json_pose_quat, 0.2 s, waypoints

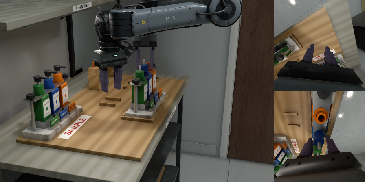R 237 -27 193, -5 20 -98, -96 -27 -1, 44. L 262 273 201, 0 0 -100, 62 79 0, 37. Base. Camera -142 1289 580, 28 -90 -34, -95 -30 0
{"right": {"position": [0.237, -0.027, 0.193], "rotation": [0.066, -0.794, 0.599, 0.083], "gripper": 0.044}, "left": {"position": [0.262, 0.273, 0.201], "rotation": [0.001, -0.327, -0.945, 0.000], "gripper": 0.037}, "base": [0.000, 0.000, 0.000]}

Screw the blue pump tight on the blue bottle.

{"right": {"position": [0.237, -0.027, 0.192], "rotation": [0.013, -0.861, 0.508, 0.014]}}
